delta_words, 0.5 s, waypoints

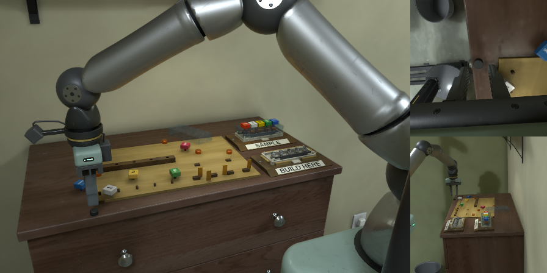R -227 386 611, 0 100 -1, -38 0 93, 29. Base. Camera 433, 1 38 92, 100 -2 0

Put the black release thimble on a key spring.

R down 28 tipaway 0
